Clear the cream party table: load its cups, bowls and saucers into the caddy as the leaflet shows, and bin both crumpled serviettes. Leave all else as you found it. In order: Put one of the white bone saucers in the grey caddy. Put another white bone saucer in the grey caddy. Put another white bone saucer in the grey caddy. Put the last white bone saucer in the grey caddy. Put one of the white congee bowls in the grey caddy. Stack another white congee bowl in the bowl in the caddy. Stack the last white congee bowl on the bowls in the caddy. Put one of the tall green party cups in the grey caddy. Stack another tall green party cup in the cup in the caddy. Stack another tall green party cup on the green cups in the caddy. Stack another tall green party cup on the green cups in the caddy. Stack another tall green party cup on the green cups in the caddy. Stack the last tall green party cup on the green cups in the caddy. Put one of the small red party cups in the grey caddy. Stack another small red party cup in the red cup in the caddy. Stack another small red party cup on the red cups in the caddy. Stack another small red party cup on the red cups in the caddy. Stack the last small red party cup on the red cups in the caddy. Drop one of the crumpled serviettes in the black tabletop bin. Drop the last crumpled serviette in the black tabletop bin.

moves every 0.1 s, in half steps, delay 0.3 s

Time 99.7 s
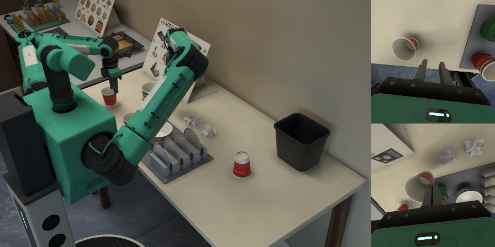C536 R481740668494599510556511418002e497672570 L407763685496600508549509413030e316711694

R443404449501444502500e486462477
R420434430501458502500
R404464418501476502500
R398490411
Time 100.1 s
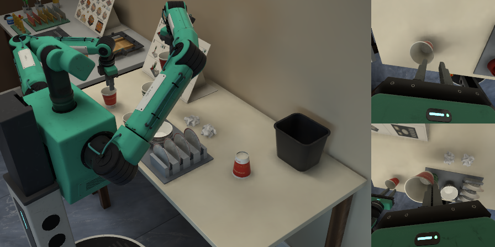C536 R476714664489599506587512452002e494665566 L404766691494599510549512414030e314713693

R401510412
R408538418500500500500e499474465
R422568431e501486479
R446598452e506506500
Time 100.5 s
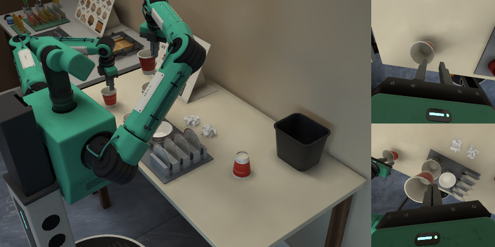C536 R456708647488599505593513466002e495656555 L403765691494599511549513414030e314712693

R470618473e513524519
R488622487e514534529
R496608493e512532530
R497578495501500502500e507526525
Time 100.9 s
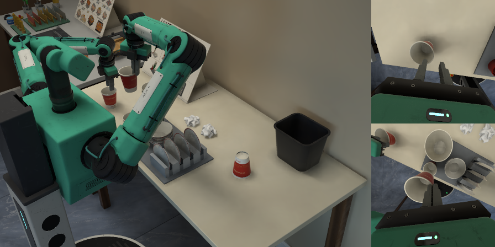C536 R441724635489599505593512466002e496656553 L403765691494599511549513414030e314712693

R497546497
R499520496
R501504498
hold
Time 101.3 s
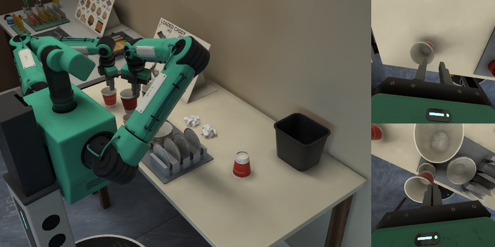C536 R440745634488599504593513466002e497661558 L404766691494599511549513414030e314713693

hold
R499512502 L499504498
R496530507 L499512498
R496554507 L499522498
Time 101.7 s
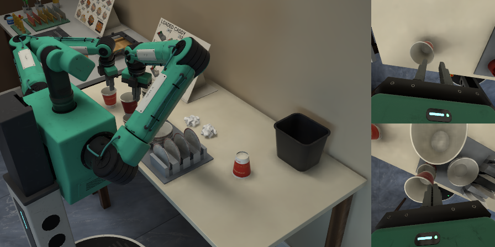C536 R440747634488599505593513466002e498661558 L404765691494599511549513414030e314713693

R499570504499500498500 L500528500
R500566500 L500526500
R499556498500500500500 L498524499502500499500
R499542496 L498518499
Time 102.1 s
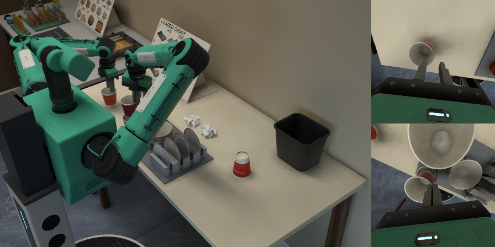C536 R440756636488599504593513466002e497666564 L404769691493599511549513414030e315714693

R499530496 L499514498
R499520496 L499510498
R499514498500500500516 L498508499500500500470
hold
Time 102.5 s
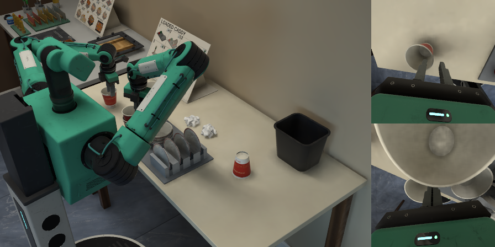C536 R440767636488599504593512466002e497670567 L403774692494599511549513414030e314715693

hold
hold
hold
hold
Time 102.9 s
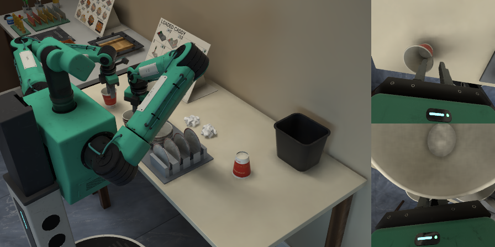C536 R440770636488599504593512466018e497671568 L403776692494599511549513414030e314715693

hold
hold
hold
hold
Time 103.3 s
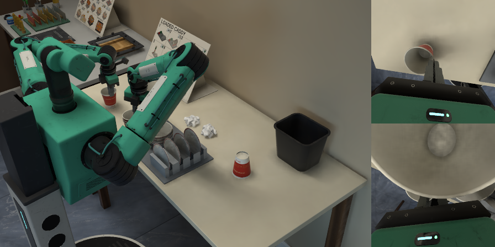C536 R440770636488599504593512466018e497671568 L403776692494599511549513414002e314715693

R503482497 L501490498
R507466494 L501482498
R519452487 L501468496
R537448474500500500509 L504456491
R567456458499502498500e538480432 L512444476500498500500e519474508
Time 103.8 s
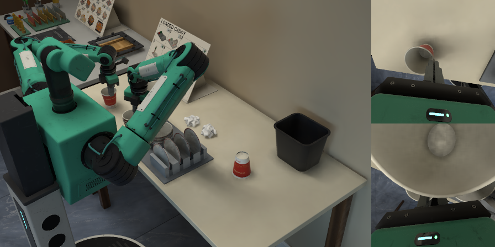C536 R440767636488599504593512466018e498669566 L403775692494599511549513414002e314715693

R596470442499504498516e551484417 L522436459500496500500
R612482431499504498500 L536426439500494500500
R618490428499506496515 L548420421500492500500
R618496428497506495500 L554424407501490502500
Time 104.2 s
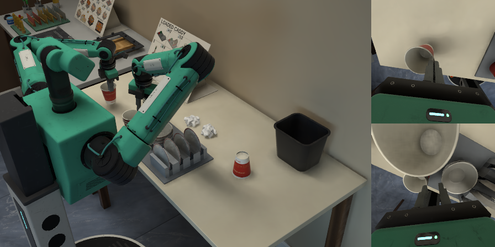C536 R451758629489599504593512465037e506665552 L405765689494599511550513414002e317710694

R616498428497506495515 L559434400498490501500e598428510
R616498430497508495500 L563448393498490501500e606424503
R616498428497508495516e528514408 L564460388500490500500e616426494
R618500428498506494500e524516409 L567472383500490500500e625430486
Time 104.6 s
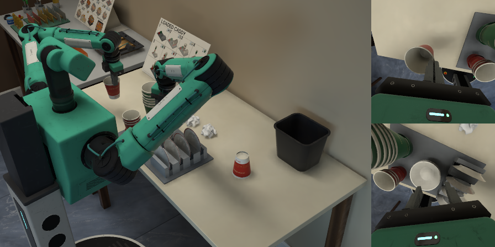C536 R477756614491600503592509461067e517667530 L415750672493599511555514418002e335696697

R618500428498506494503e524528409 L567482383498490499500e628438477
R620502429497508495500e533552411 L562492395498492499500e617450474
R619506432497508495500e530560416 L551500417499494498500
R617514432498506492500e527568421 L531512446
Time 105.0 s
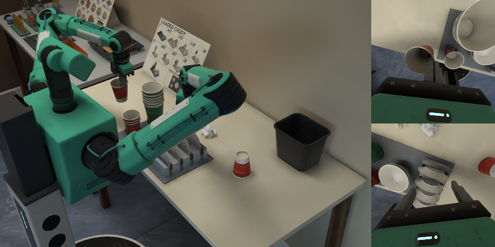C536 R502756599495600502590506456091e523671508 L429742648491599511561514422002e361681694

R613520433498506492500 L512520474
R598532441e516562444 L502514493
R582544452e516564457
R550544470499502498500 L498500501
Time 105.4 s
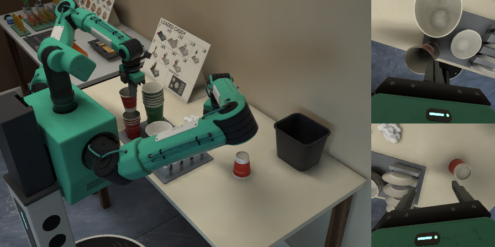C536 R528759584498600501588502452091e528684490 L438743632491599511564514424002e375676690

R520536489
R502518499
hold
hold
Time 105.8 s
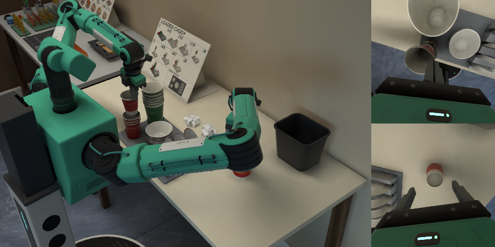C536 R543768575499600501586501450091e530694484 L438745632492599510564513424002e376676690

hold
hold
hold
R496498501 L496498501
R495498503 L497500503
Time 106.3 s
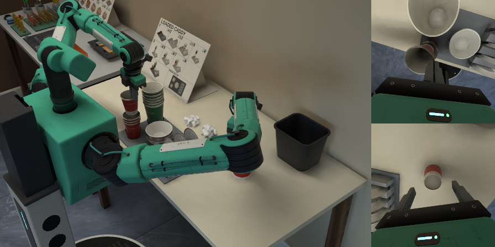C536 R543769575500600500586500450091e531694484 L438745632492599510564513424002e376676690

hold
hold
L498498499
hold
R499502498 L497506497498500501500
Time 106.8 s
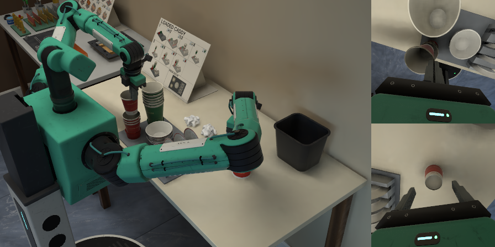C536 R543769576500600500586500450091e531694484 L438745632492599510564513424002e376677690

R500512500 L496518491
R501526504 L496536491498500501500
R501540504 L496558493496500501500
R501544504 L497564497
R501540502 L498558501
R498534501 L496544499e514518505
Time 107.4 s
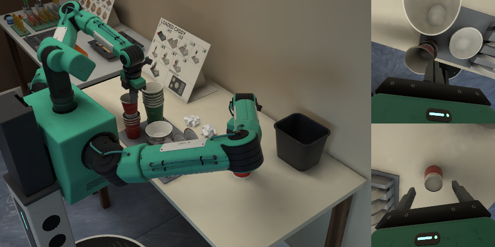C536 R544774576500600500587500450091e532697486 L438751631491599509564512424002e378680691

R498526499 L496532499e511510501
R498518499e505518505 L498522499
R498512499e505520503 L498516501
R498506499500500500463e504520501 L498508501500500500516
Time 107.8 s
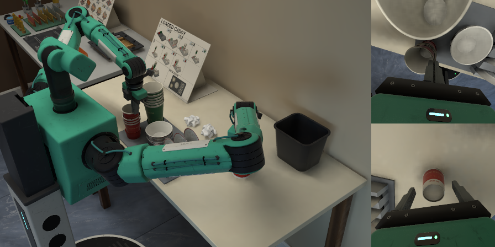C536 R544782576500600500586500450091e533700487 L438762631491599508564512424002e381685693

R498500501e503510503
hold
hold
hold
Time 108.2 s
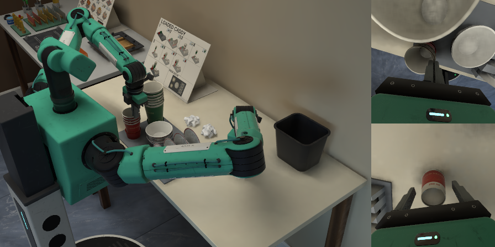C536 R544785576500600500587500450074e534703487 L438766631491599507564512424015e382686693

hold
hold
hold
hold
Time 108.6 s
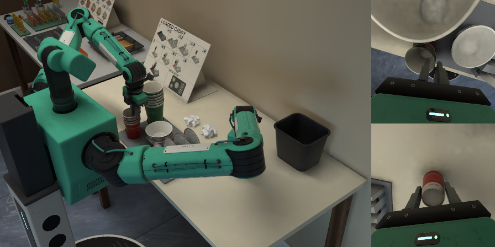C536 R544785576500600500587500450055e534703487 L438766631491599507564512424018e382686693

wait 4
R498490499 L499486498
R498482499 L503468495499500498500
R496470499 L518444489494500493500
R492458502 L533428483487498489504
R477448506505502505500 L547424475471496477500
R459440511514504513500 L558426468455494462503e446528522
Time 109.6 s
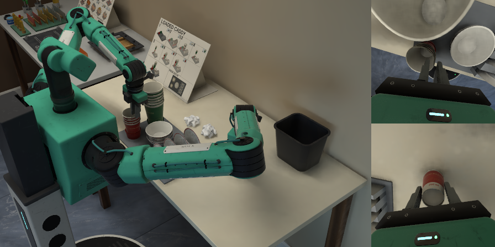C536 R544783576500600500586501450055e533702486 L439761630492599507564511424018e381683692

R442430517529508525500 L560430468447492456500e441544528
R433422522541512539500 L560428468443492455503e447556528
R429418521548514548500 L562426467441494455500e455562526
R429414523551514553500 L562424467441494455500
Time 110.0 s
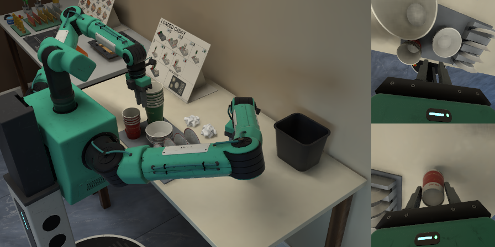C536 R538771578493599508585510448055e531701479 L450745624512598482565478427025e371687696

R429412523550514555500 L558422470441494455500
R431410522548512556500 L557420473439494458500
R431408520548510556500 L557418473439494458500
R435406519548510558500e484534463 L557416475439494458503
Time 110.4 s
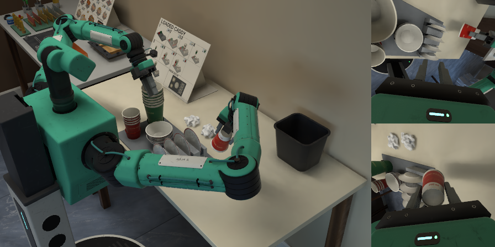C536 R523753583463582544568556452055e527708465 L463729617542573446554432450028e364701701

R436404517547508560500e486528471 L554418476450496466500
R436402515546504558500 L550426479462498475500
R441408511537502548500 L540452477479498485500e547520496
R445416510529502538500 L527478476492498492500e536496495
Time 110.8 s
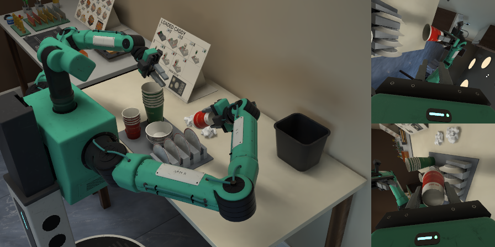C536 R509734588442542570534591474055e523715456 L476711612560529425530405488028e368716703

R456438507516502523500 L511494485e518496497
R470462506509500510500 Le510502497
R485480504
hold
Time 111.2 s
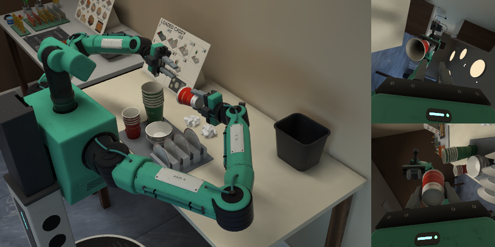C536 R497715590436504577503600498055e523718455 L483702607562513423521402501031e375717702

hold
hold
hold
L493500487
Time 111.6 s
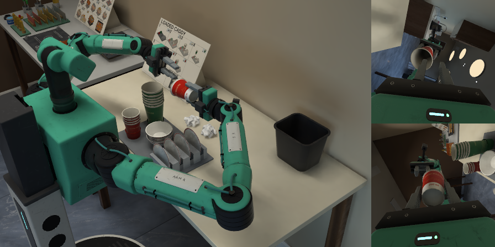C536 R495712591436500576500600500055e523718455 L484702607562513423521402501031e375717702

L493500473498498501500
L503502464498496499500
L517506461499494498500
L520506466
L518502475500498500500
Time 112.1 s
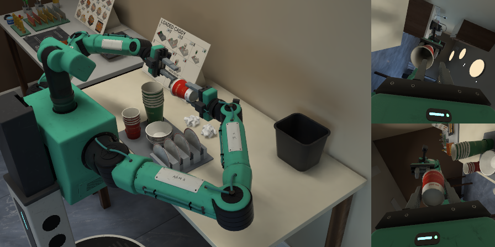C536 R495712591436500576500600500055e523718455 L483702603563512423521402502031e377713701

L512502482
L507500488500498500469
hold
hold
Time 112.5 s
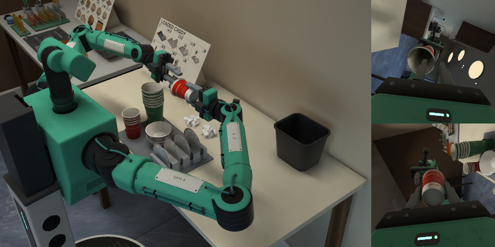C536 R495712591436500576500600500055e523718455 L488704597565512425521402503031e382706699

hold
hold
hold
R496496499500500500535
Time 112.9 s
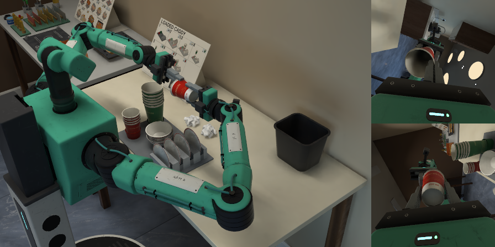C536 R495712591436500576500600500055e523718455 L489704596566512425521402503002e383704698

hold
hold
R498500501 L498498499
R499500498 L496498501
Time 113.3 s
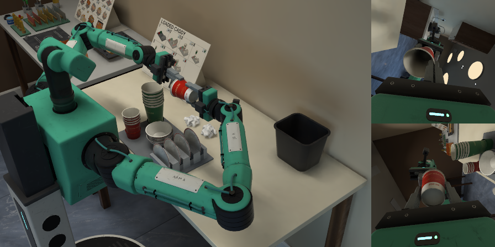C536 R495712591436500576500600500076e523718455 L489704596566512425521402503002e383704698

R508498490 L488498509
R517498479 L476500521
R531500467 L457510532507502504500
R537506468499500498500 L442522538517502510500e437504512
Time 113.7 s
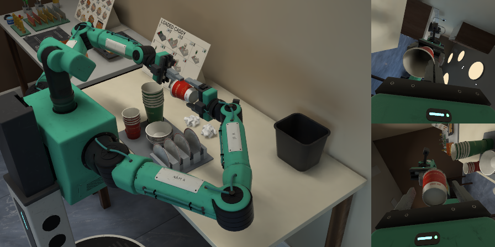C536 R495712590435500576500600500091e523718455 L488704596566512425521402503002e382704699

R528524497498500492500 L435532538533502522500
R513544534495500483504 L433542538548502535500
R507560560490498463500 L434546540556504541500
R506572571483494444507 L434546542559506543500
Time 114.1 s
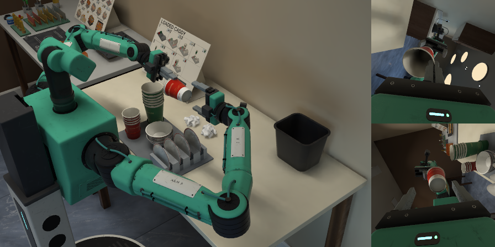C536 R503713584436501577501600500091e520720451 L479708603564522427526404494002e369703701

R506574571479490435500 L433546542559506545500e493424475
R507574566478486431504 L431544543559506545500e505424470
R508572564477482429500e527430605 L430542541559506545500e517430469
R508570562474478432504 L433542542559508545500e530436465
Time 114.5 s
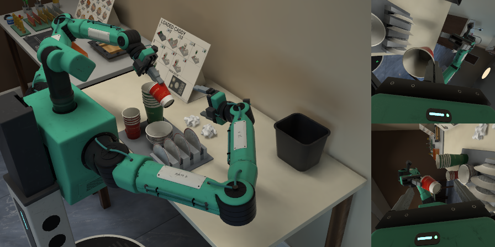C536 R505728597438528573532594491100e529714467 L465718612549567443551426456002e363688697

R510570562473474435500 L433542544558510547500e540438463
R512570561471472437500 L433542542554508548500e544444464
R512566561468468440500 L436546539547506539500e539460469
R511566559464464443500 L443548534537506532500e530478482
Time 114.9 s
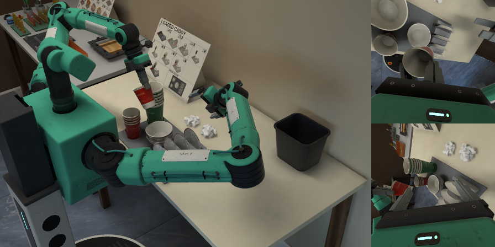C536 R507744611452568555575564486108e534699491 L451728621520595478565470430002e367674690

R512564561463462446500 L462542522522504519500
R512564561463462452500 L484532508
R510564563466468463500 L494518502
R508562562475476474500
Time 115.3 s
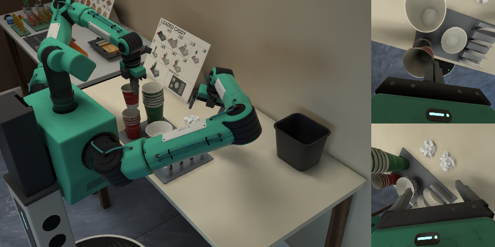C536 R510759625478594526597523498108e530688523 L439738630493599508564511424002e373669686

R504550540486488487500
R500538515495496495500 L500498494
R500520500 L500498494
hold
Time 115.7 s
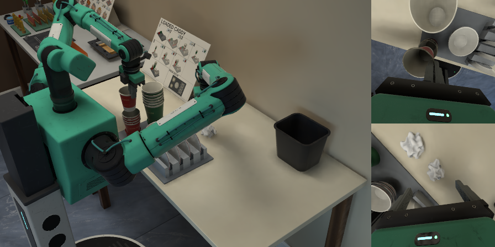C536 R512772638499600501599500517108e522690549 L438741631492599510564513424002e374670686

R498498499
hold
hold
hold
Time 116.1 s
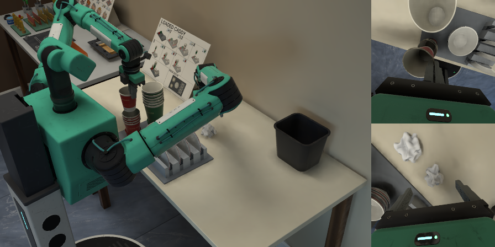C536 R513776639500600500598500517108e522691551 L438741630492599510564513424002e374670686

R499498496 L501498496
R501498496
hold
hold
hold
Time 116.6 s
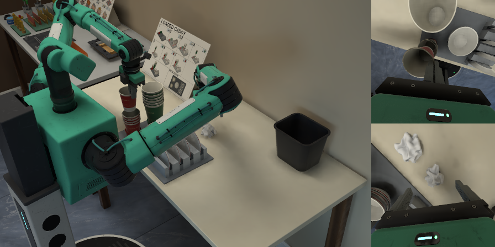C536 R513776639500600500598500517108e522691550 L438741630492599510564512424002e374669686

R500510500 L498512501501500498500
R502524501e499512511 L497530503503500497500
R503542503 L497550503503500497500
R501554504 L498564501503500495500
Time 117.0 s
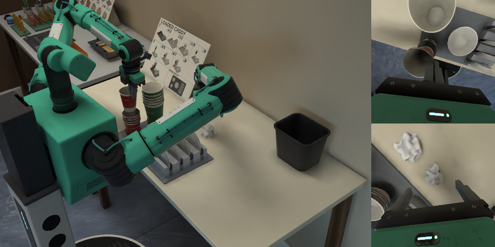C536 R513777639500600500599500517108e523692551 L438742630493599510564512424002e374670686

R500554500 L499562498e520522507
R499544498 L499550498e520518505
R499534498 L497536497e516516506
R499524498 L497528497e514514505
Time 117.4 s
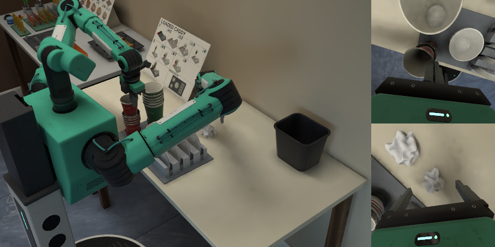C536 R514788640500600500598500517108e523697554 L438755631495599512564512424002e378674688

R499514498 L499520498
R499504498502500499460 L500512500500500500516
R499500498500500500460
R499500498500500500460
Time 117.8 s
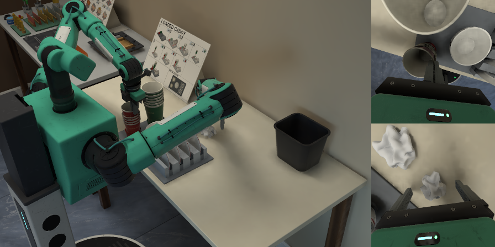C536 R514794640500600500598500517108e523700555 L438762631495599512564512424002e381676689

R498500499500500500460
R499500498500500500460
R499500498500500500460
R499500498500500500490
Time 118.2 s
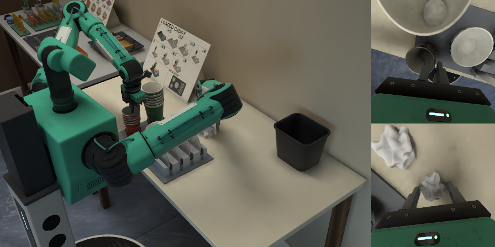C536 R514794640500600500599500517057e523701555 L438763631495599512564512424018e381677689

R498500499500500500491
R498500499500500500474 L499496496
R499492498 L501482496
R499482498 L499466498
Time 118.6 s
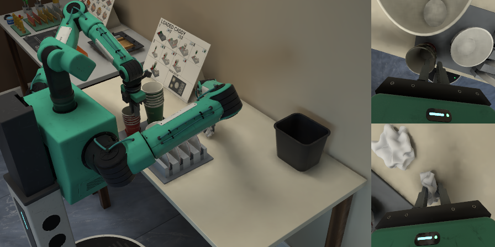C536 R514795640500600500599500517019e523701555 L438763631495599512564512424018e381677689

R501468496 L493454512
R505458495 L484450535498500499500
R518446489502502499500 L471448570495500497500
R530436482500504500500 L461446597491500498500e371532528
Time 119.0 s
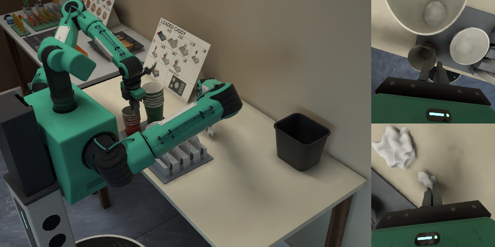C536 R514791640500600500598500517002e523699554 L437757632495599512564512424018e377675689

R545420474500506500500 L456446609489500497500e367542520
R559406464500510500500 L456446611491500496500
R570398459500516500500 L457448606493500498500
R577404455498520501500e502464454 L463452594493500498500
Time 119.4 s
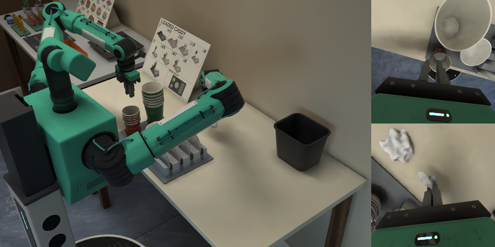C536 R520778637500600500599500515002e525693547 L430745651498600505564505424018e351681694

R584410451498520501500e501468456 L473464569
R590418450500520500500e503478458 L482478542
R597432446500520500500e504488462 L494488518
R602444440500518500500
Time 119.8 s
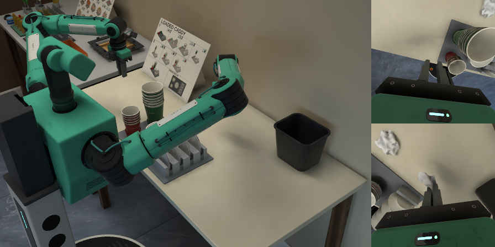C536 R537757628500600500600500502002e526684535 L422736671500600499564499424018e333690695

R606458439500518500500 L499498498
R612472438499520498500 L499498498500500500500
R613488435498520499500 L499498498
R613498435499520498500
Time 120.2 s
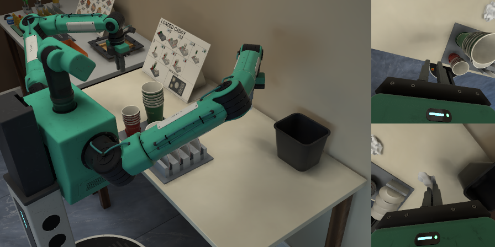C536 R559744616499600501599501488002e527683527 L422734674500600500564500424018e332691694

R613506435500518500500
R609512436500516500500e509534520
R597522446499512498500
R578530457
